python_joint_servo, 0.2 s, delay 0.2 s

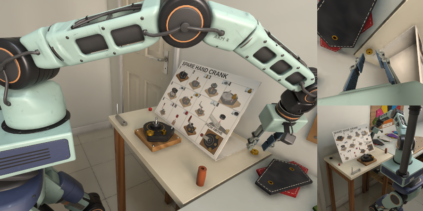R joints 39 67 24 54 4 60 -92, 674 -210 50, 22 37 -90, -87 49 0, 43. Torso joints 351. Base. Camera 88 -520 416, 45 80 -39, 88 -47 5
arm.servo_j([0.674, 1.175, 0.412, 0.944, 0.075, 1.048, -1.601])
arm.gripper.move(0.043)
torso.move(0.351)
base.move(0.000, 0.000, 0.000)

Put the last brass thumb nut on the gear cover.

arm.servo_j([0.665, 1.191, 0.410, 0.930, 0.075, 1.042, -1.597])
